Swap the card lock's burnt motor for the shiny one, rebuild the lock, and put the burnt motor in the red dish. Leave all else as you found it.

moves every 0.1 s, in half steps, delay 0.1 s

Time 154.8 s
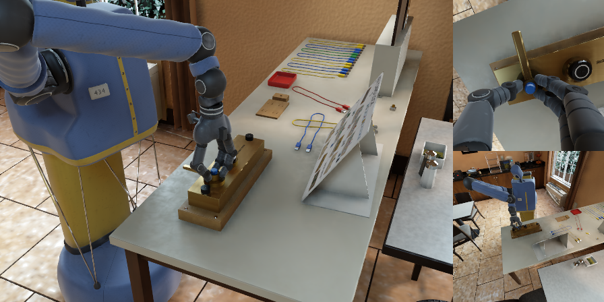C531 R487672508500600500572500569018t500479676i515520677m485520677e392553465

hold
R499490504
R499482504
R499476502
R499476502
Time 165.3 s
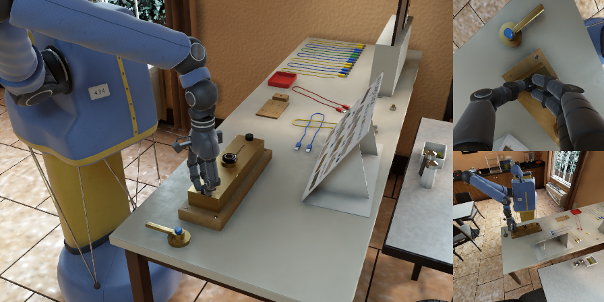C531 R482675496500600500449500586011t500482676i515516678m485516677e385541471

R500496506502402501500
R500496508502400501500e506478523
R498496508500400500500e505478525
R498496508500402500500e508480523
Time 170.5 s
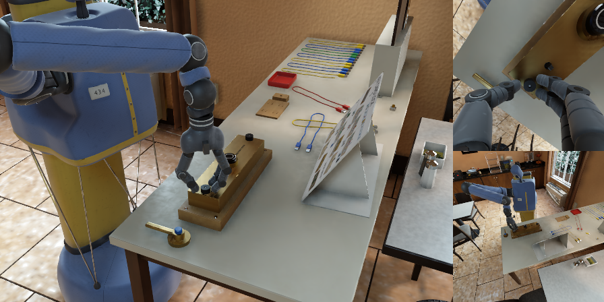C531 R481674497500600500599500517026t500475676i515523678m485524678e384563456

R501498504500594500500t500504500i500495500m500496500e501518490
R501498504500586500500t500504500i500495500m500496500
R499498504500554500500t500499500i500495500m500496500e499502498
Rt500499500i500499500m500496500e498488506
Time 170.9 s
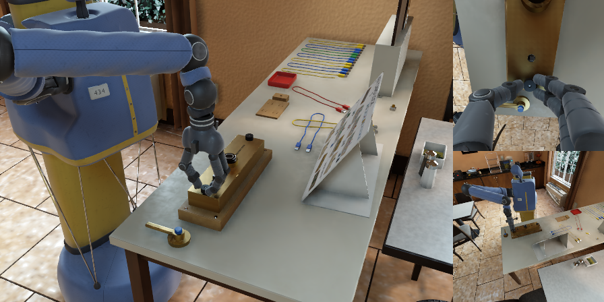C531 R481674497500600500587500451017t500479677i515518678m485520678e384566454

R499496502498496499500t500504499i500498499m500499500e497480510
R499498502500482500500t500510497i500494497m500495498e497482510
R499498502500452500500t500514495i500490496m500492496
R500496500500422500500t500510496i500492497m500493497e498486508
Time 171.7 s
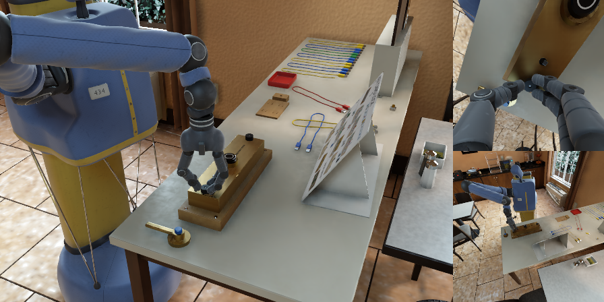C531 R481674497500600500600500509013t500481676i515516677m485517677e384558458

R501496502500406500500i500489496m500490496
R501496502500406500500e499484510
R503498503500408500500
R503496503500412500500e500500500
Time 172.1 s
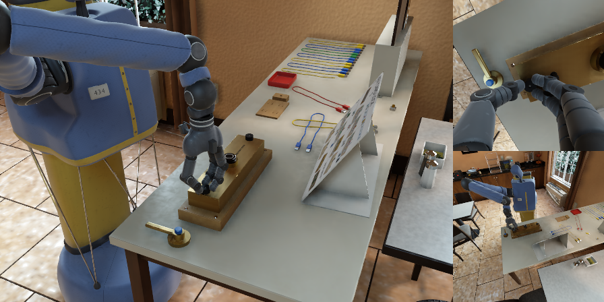C531 R481674496499600500570500571012t500482676i515515677m485517677e384554461

R503496503500410500500
R503498503500404500500e501492504
R503498505500400500500
R503496505500402500500e498482512
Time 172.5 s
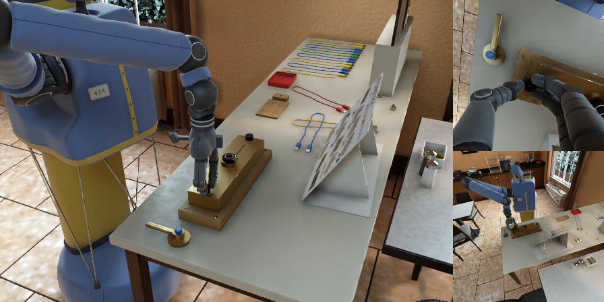C531 R482674496499600500518500598012t500481676i515515677m485517677e384552463

R503496505502400501500
R502498507502400501500e500480515
R502498507502402499500
R500496506501402498500e500480515
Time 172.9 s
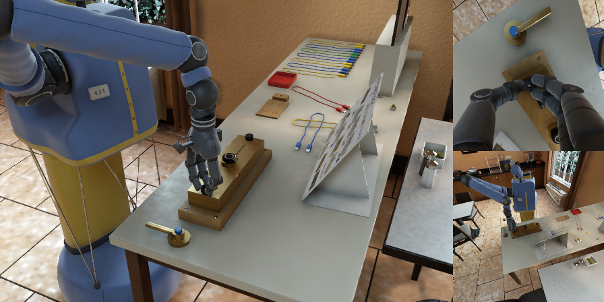C531 R482674496499600500439500579012t500481677i515515677m485517677e385548466

R500498506500400500500
R500498508500402500500
R500498506500402500500e503480518
R498498506500402500500
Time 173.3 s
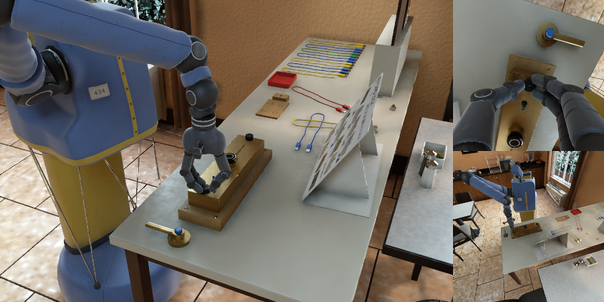C531 R482674497500600500401500517012t500481676i515515677m485517677e385543470

R498498508500402500500e502480520
R498498506502402501500e504480520
R496498505502402501500
R496498505500402500500
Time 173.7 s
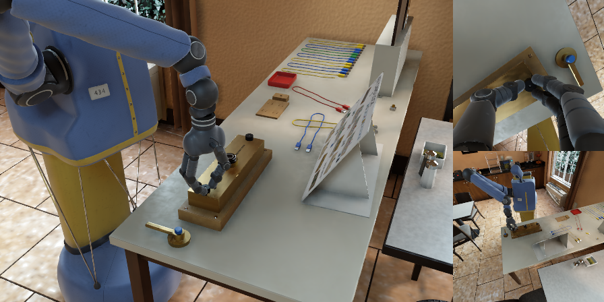C531 R483674497500600500416500446012t500482676i515515677m485517677e386537475

R496498505500402500500e506480523
R497498503499402502500
R497498503500402500500
R497498503500402500500e506480523
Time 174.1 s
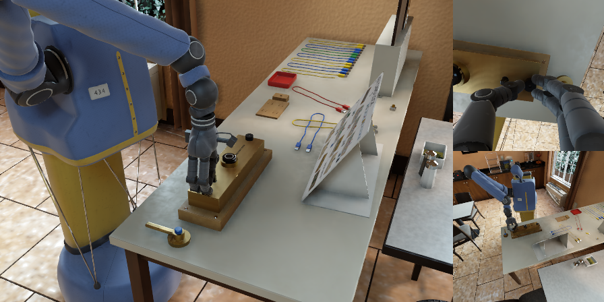C531 R482674498500600500474500403012t500482676i515515678m485517677e386532480

R496498501500402500500
R498498501500414500500
R498498501500450500500
hold
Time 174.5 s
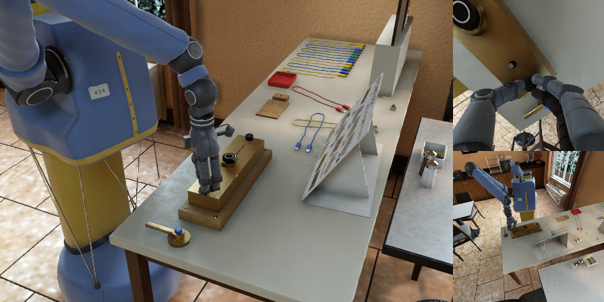C531 R482674498500600500543500410012t500482676i515515677m485517677e387528485

Rt500513494i500492497m500493497
Rt500514494i500491497m500492497
Rt500509496i500494498m500494498
Rt500502500i500498500m500498500
Rt500499500i500501500m500501500e501516484
R499498502499506502500t500498500i500502500m500502500e499524475
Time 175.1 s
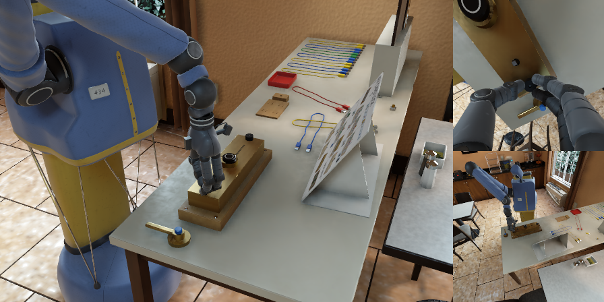C531 R482674498500600500549500413013t500481676i515516678m485518677e387528485

R499500502500522500500t500497500i500503500m500503500e496540457
R501498502500556500500t500495500i500507500m500505500e493554441
R501498502500586500500t500492500i500510500m500508500
R501498502498598501500t500494500i500510500m500505500
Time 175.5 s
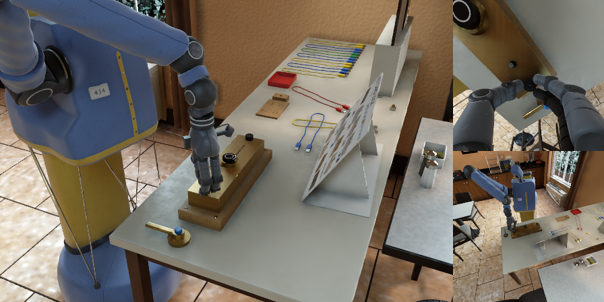C531 R482674497500600501530500405020t500478677i515519678m485521678e385535477

R503498505498598501500t500497500i500505500
R503496505498598499500i500501500e501526477
R499498502500598500500i500498500
R500498500500598500500e500526479
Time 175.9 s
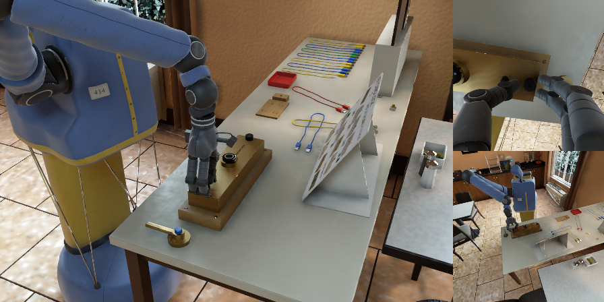C531 R482674497500600500458500409032t500472677i515528678m485526678e385541471

R502498501500598500500i500499500
R501498502498596499500
R501498502498598499500e501524484
R499498502500598500500
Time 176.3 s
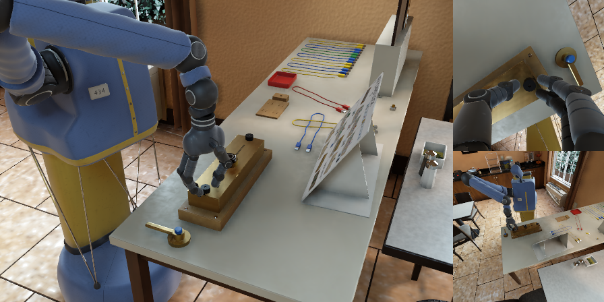C531 R482674497500600500408500462031t500472677i515526678m485526678e384547467

R499496502500598500500
R500498500499598502500e503522484
R499498502499598502500
R499498502498594499500
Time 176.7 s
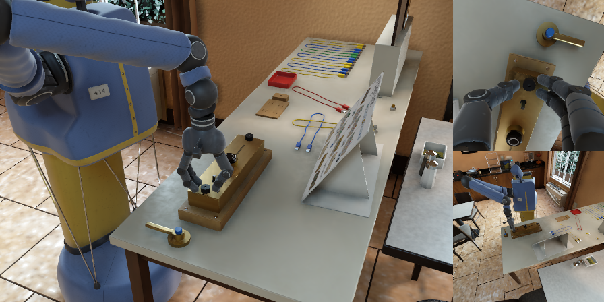C531 R482674497500600500406500534031t500472677i515526678m485526678e384551463

R499498502498590499500e499516489
R498498501500590500500e501502498
R499496502500592500500
R499498502500596500500e500518487
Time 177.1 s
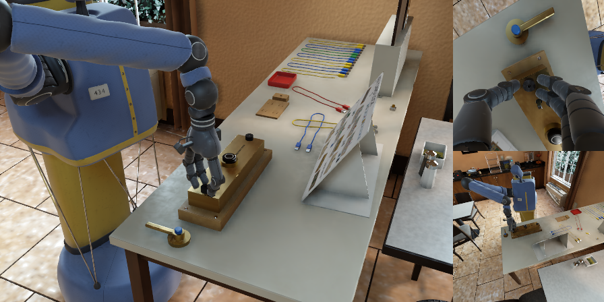C531 R482674497500600500449500586031t500472677i515526678m485526678e384554462

R498500501500596500500
R498496501500594500500
R497498503500594500500e501520490
R499498504500594500500
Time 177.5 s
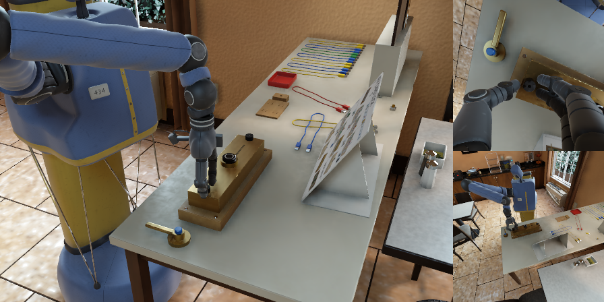C531 R482674496500600500519500598031t500472677i515526678m485526678e383558459

R498496506499594502500
R499496504499594502500e503520489
R501498504498594499500
R499498504498596499500t500505500i500495500m500496500e501520490
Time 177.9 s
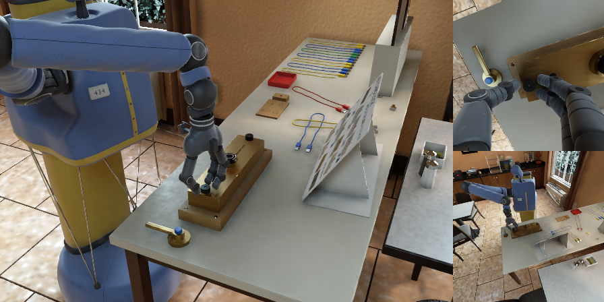C531 R481674497500600500578500562031t500472677i515526678m485526678e384561457

R499498504500596500500
R499498504500594500500t500505500m500496500e501520490
R501498504500592500500t500505500i500495500m500496500
R501498504500594500500t500505500i500495500m500496500e502518492
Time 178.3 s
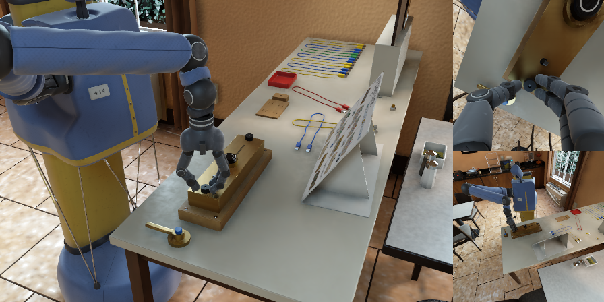C531 R481674497500600500600500496023t500477677i515522678m485522678e384565455

R501498504500584500500t500505500i500495500m500496500
R501496504498546499500t500500499i500500501m500496500e500498500
R501498504500512500500t500500499i500500499m500499500e500484508
R501498504500494500500t500506498i500496498m500498499e497478510
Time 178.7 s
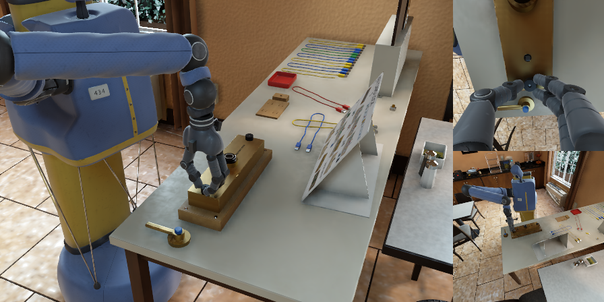C531 R481674497500600500583500444017t500479677i515519679m485519678e384567454

R499498502500478500500t500512496i500491497m500494498e495482509
R499496502500446500500m500494498
R500496500500418500500i500494498e496486507
R500496500500408500500t500511496i500493497m500493497
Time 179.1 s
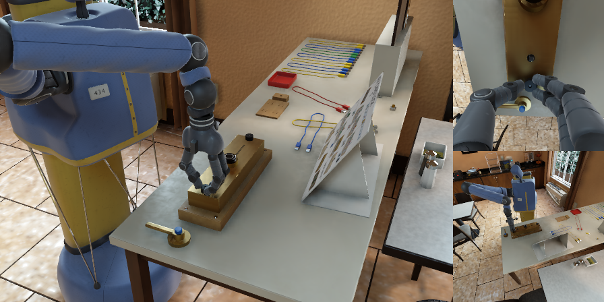C531 R481674497500600500592500461013t500481676i515517678m485518678e384562457

R500498500500406500500t500512495i500492497m500492497e498484508
R502498501500404500500t500514495i500491497m500491497
R501496502500404500500t500515494m500491497e499484510
R501496502500406500500
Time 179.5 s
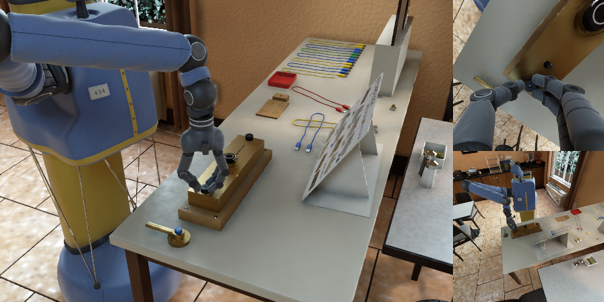C531 R481674497500600500598500521013t500481676i515516677m485517677e384558459

R503496503500408500500i500491497e499484510
R503496503500410500500
R503496503500410500500
R503498503500408500500
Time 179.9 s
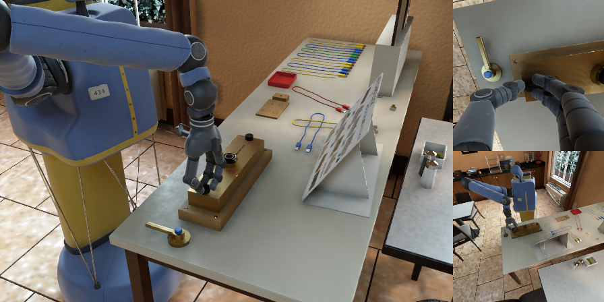C531 R481674496500600500554500584012t500482676i515516677m485517677e384554461

R503498505500404500500
R503496505500402500500
R503496505500402500500
R502498507500402500500e501484511
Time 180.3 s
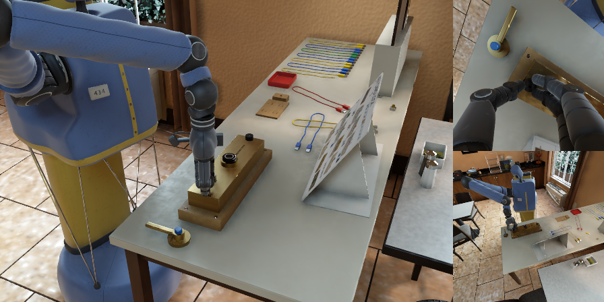C531 R482674496500600500486500599012t500482676i515516677m485517677e384552463

R500498506502402501500
R500496506502400501500e502480513
R500498506500402500500
R500498508500402500500e501478517
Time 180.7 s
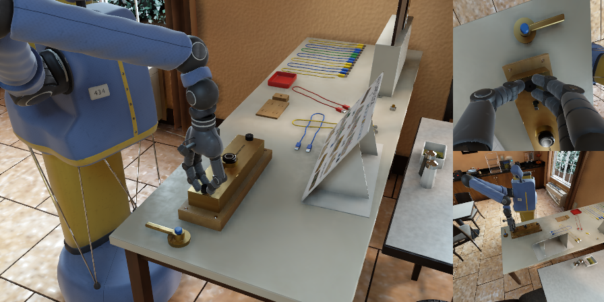C531 R482674496499600500423499564012t500482676i515516677m485517677e385547466

R500498508500402500500e501480517
R498498508500402500500e502482515
R498498506502402501500e502482515
R498498506502402501500
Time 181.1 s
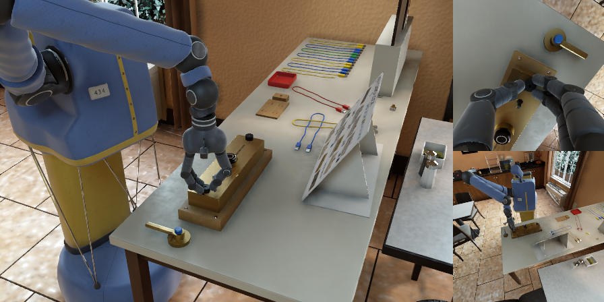C531 R483674497500600500400500495012t500482676i515516678m485517677e385542471

R496498505500400500500
R496498505500400500500e502478520
R496498505500402500500
R497498503500402500500
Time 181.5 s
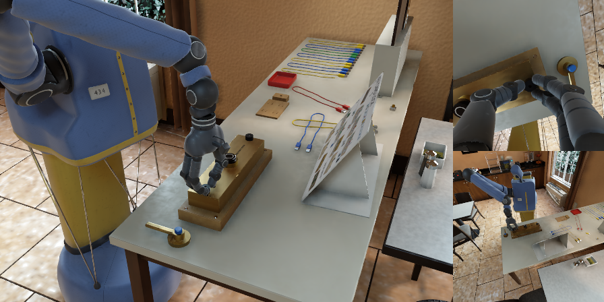C531 R482674497500600500430500429012t500482676i515516678m485517677e386537475

R497498503500402500500e504480522
R497498503500402500500
R498498501500402500500e505478525
R498498501502402501500t500513495m500490496
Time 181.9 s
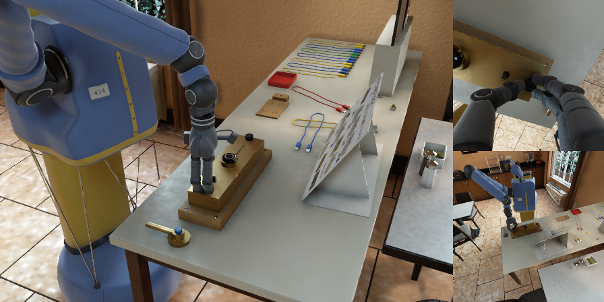C531 R482674498500600500487500401012t500482676i515516678m485517678e386532480

R498498501500420500500
R500498500500460500500
R499498502
hold
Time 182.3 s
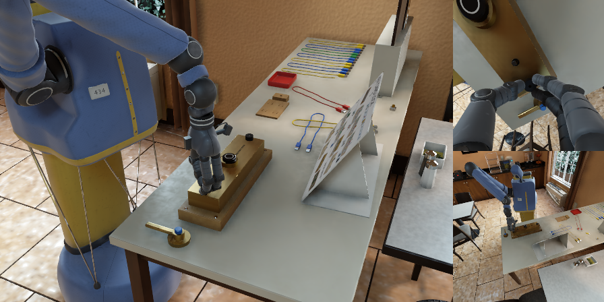C531 R482674498500600500549500413012t500482676i515516678m485517677e387528484

hold
Rt500508497i500495498m500495498
Rt500501500i500499500m500499500e501516484
R499498502500506500500t500499500i500501500m500501500e497524474
R500498500500516500500t500497500i500502500m500502500e496532465
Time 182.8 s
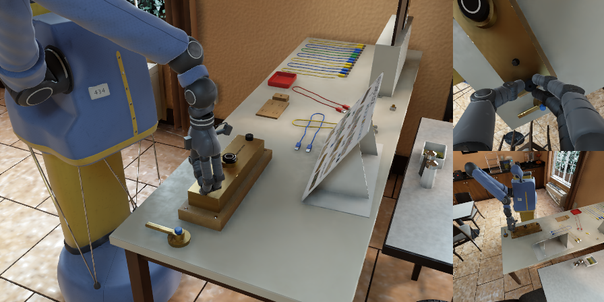C531 R482674498500600500549500413013t500481676i515517678m485518678e386529483

R501498502498548499500t500497500i500504500m500504500e495552446
R501498502498582501500t500494500i500509500m500507500
R501500502499596502500t500494500i500510500m500507500
R503498505500598500500i500507500m500504500
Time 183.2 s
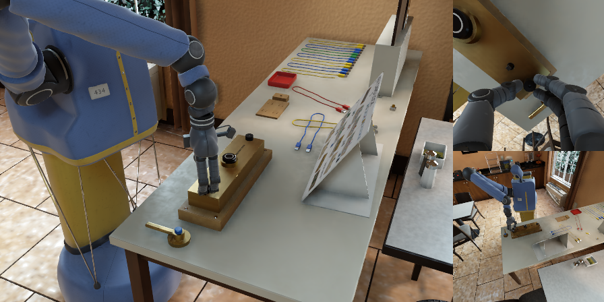C531 R482674497500600500516500401022t500477677i515521678m485522678e385538474

R501498504498598499500i500502500
R501496502498598499500e499524481
R501498502500600500500
R501498502500598500500
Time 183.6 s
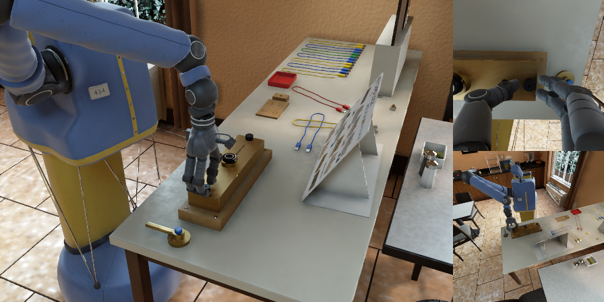C531 R482674497500600500445500416031t500472677i515527678m485526678e385543469

R500498500500598500500e501524482
R500498500500598500500
R499496502498598499500
R499498502498598501500e503524484
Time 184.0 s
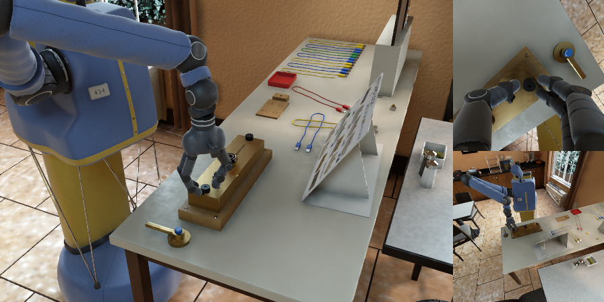C531 R482674497500600501403500476031t500472677i515526678m485526678e384548465

R499498502499598502500
R499498502500598500500e500524485
R500498500500594500500e499516489
R499498502500590500500e501506496
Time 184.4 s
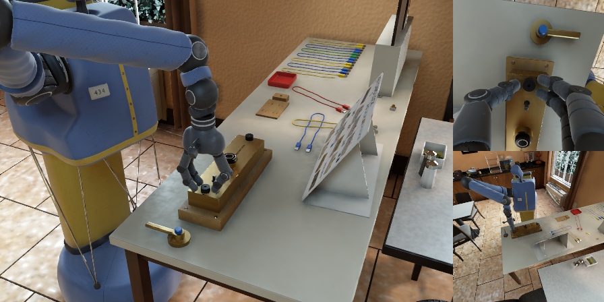C531 R482674497500600500412500547031t500472677i515526678m485526678e384553462

R499498502498588499500
R499498502498592499500e499516489
R498498501500596500500
R497496503500596500500e500522487
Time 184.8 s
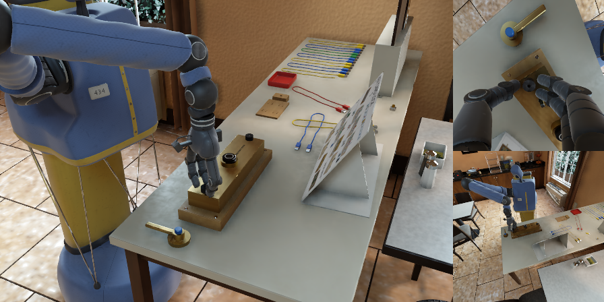C531 R482674497500600500462500592031t500472677i515526678m485526678e384555461

R497498503500596500500
R499498504500596500500e502522488
R499498504499594502500
R499496504500594500500
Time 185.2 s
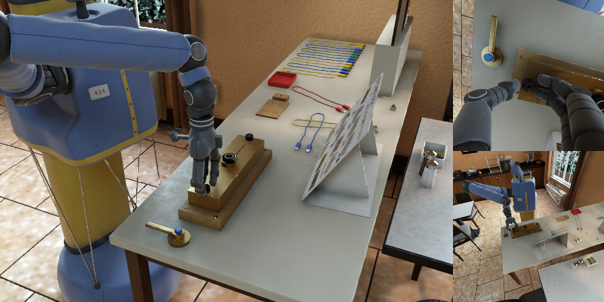C531 R481674497500600500533500594031t500472677i515526678m485526678e383559458

R499498504500594500500e500520487
R499498502500594500500
R501496504498594499500t500505500i500497500m500497500e503518490
R499498504498594499500i500496501m500496501
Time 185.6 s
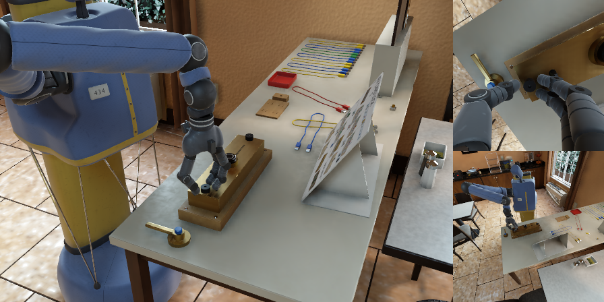C531 R481674497500600500586500550031t500472677i515526678m485526678e384563456

R498498506500594500500t500505500e499520489
R499498504500594500500t500505500i500495500m500495500
R501498504500594500500t500505500i500494500m500494500e502516492
R501498504500588500500t500505500i500494500m500494500
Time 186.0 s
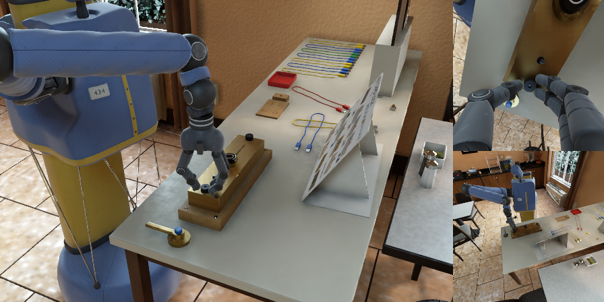C531 R481674497500600500598500482021t500478677i515522678m485522679e384566454

R501498504500554500500t500501500i500494500m500494500e501504498
Rt500504499i500497499m500497499e500488506
R501498504500496500500t500510496i500494497m500494497e499480510
R499498504500484500500t500516493i500490495m500490495e497480510
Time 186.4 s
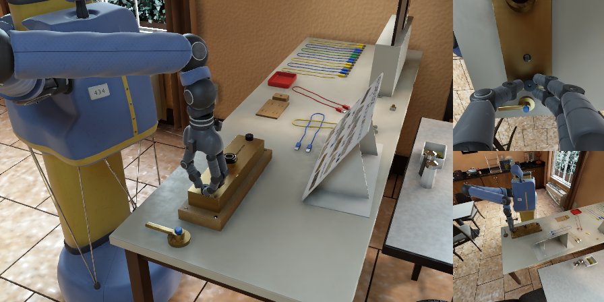C531 R481674497500600500582500443016t500479677i515518679m485518679e384566454

R499496502500454500500t500516493i500489495m500489495
R499496502500422500500i500490496m500488496e496486507
R500496500500406500500
R501494502500406500500m500489496e498484508
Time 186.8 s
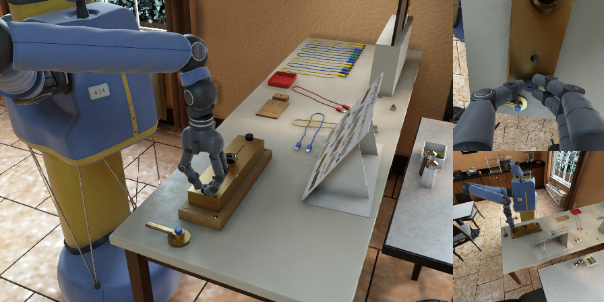C531 R481674497500600500597500474012t500482676i515517677m485517678e384562456

R501496502500406500500
R501496502500404500500e499484510
R501496502500404500500
R501496502500404500500e499484510
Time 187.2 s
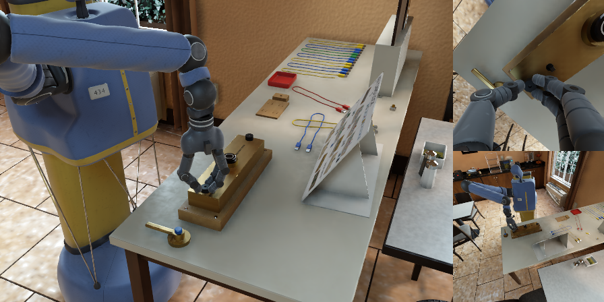C531 R481674497500600500590500543012t500482676i515516677m485517678e384558459

R503496503500404500500
R503496505500406500500e501484511
R503496505500410500500e501498502
R501496504500410500500
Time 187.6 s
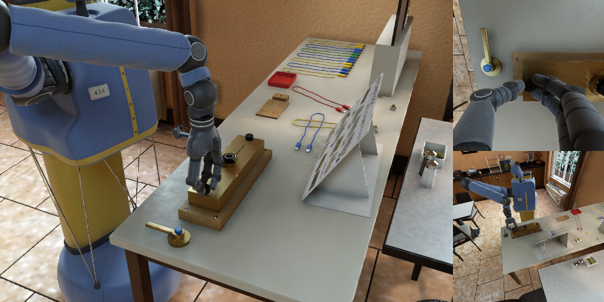C531 R482674496500600500541500591012t500481676i515516677m485516678e384554461

R501496504500410500500
R501496504500406500500e503484511
R501496504500402500500
R500496506500402500500e504482514
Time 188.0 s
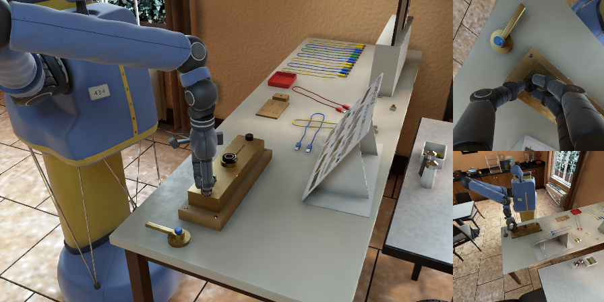C531 R482674496500600500473500596012t500481676i515516677m485516678e384552463

R500496506500402500500
R500496506500402500500e504480516
R500496506500402500500
R500496506500400500500e503480518
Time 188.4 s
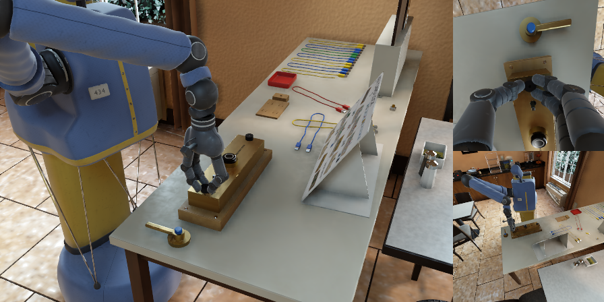C531 R482674496500600500416500554012t500481676i515516677m485516678e384547466

R498496506500400500500
R498496506500402500500
R498496506500402500500e505480518
R498496506500400500500
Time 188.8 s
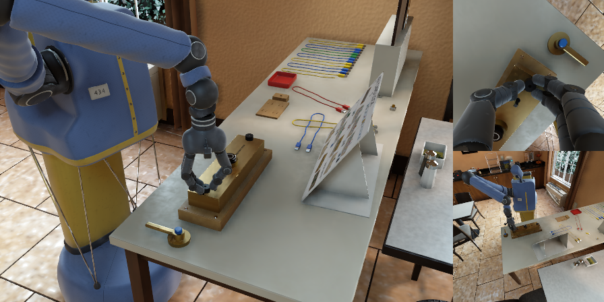C531 R483674497500600500401500483012t500482676i515516677m485516678e385543470

R496496505500402500500e504478522
R497496503500402500500
R497496503500402500500
R497496503500402500500e504480520
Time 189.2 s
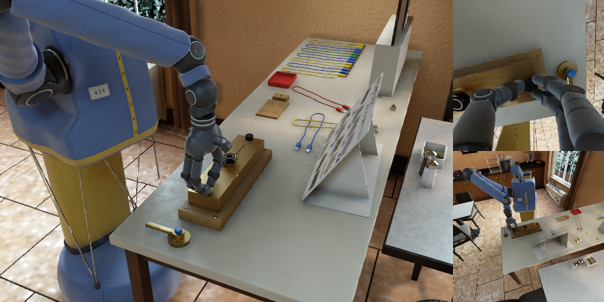C531 R482674497500600500439500421012t500482676i515516677m485516678e385537475

R497496503500402500500
R498496501500400500500e507478525
R498496501500400500500
R498496501500410500500
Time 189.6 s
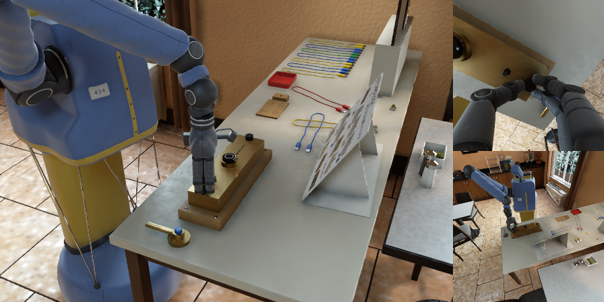C531 R482674498500600500508500400012t500482676i515516677m485516678e386532480

R499496502500446500500
hold
hold
Rt500510497i500495499m500493498
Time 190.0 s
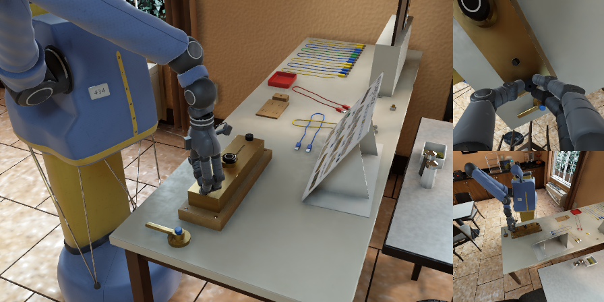C531 R482674497500600500549500413012t500482676i515516677m485516678e386529483

Rt500505499i500498500m500497499
R501496502500502500500t500500499i500500499m500500499e500516485
R501498502500506500500t500499500i500501500m500501500e499524475
R501498502500516500500t500497499i500502499m500502499e496534465
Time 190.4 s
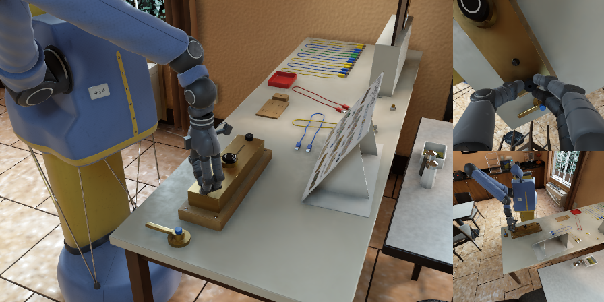C531 R482674498500600500548500412015t500480677i515518678m485518678e386530482

R501498502500548500500t500497500i500504500m500504500e495554446
R501498502500582500500t500494500i500508500m500508500
R501498502499596502500t500494500i500509501m500507500
R501496504498598501500t500496500i500505501m500504500
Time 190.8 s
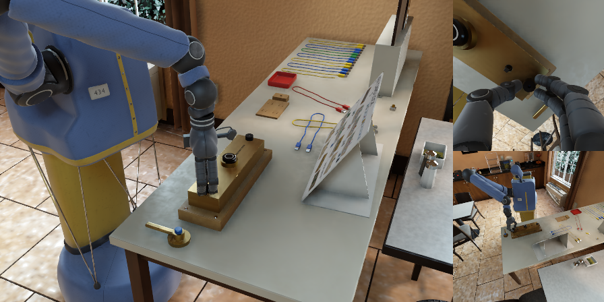C531 R482674497500600501507501400025t500475677i515523677m485524678e384539473

R501498504498598499500
R501498502500598500500e498526479
R500498500500600500500
R501498502498600499500
